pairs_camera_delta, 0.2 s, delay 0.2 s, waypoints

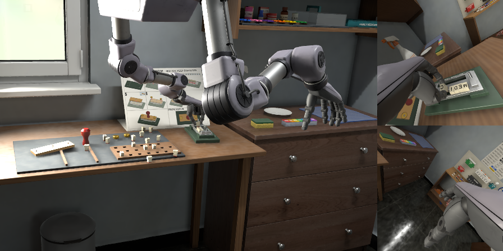R 380 -6 1271, -6 96 29, 78 -14 61, 96, tips 15 -12 123, 26 105 124, 5 106 125, -16 106 122, -40 102 103. L 40 -18 1947, 16 93 34, -84 31 -44, 5, tips 15 -32 124, 22 -59 125, 5 -45 63, -12 -42 56, -28 -40 51. Base. Camera 1413, 6 -96 -29

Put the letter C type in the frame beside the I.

R: position x=+0 y=+0 z=+0 | L: position x=-3 y=+11 z=+3 rotation rx=+0.2 ry=+0.7 rz=+0.4 grip=-5 thumb thumb_x=+1 thumb_y=-10 thumb_z=-2 index index_x=-1 index_y=+9 index_z=-3 ring ring_x=+0 ring_y=+0 ring_z=+0 little little_x=+0 little_y=+0 little_z=+0 | base forward=+0 left=+0 turn_left=+0.0
